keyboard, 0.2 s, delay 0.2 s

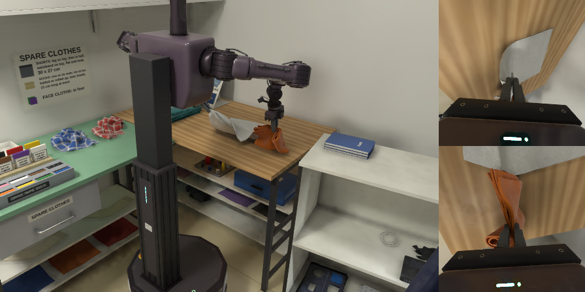R 300 733 1737, 11 98 14, 63 -18 76, 9. L -45 707 1940, 60 78 15, 54 -54 65, 4. Base. Camera 1661, 1 43 90, 100 -2 0

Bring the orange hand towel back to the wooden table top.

R> a6 f8 s10 x4 L> a9 f11 s12 x2
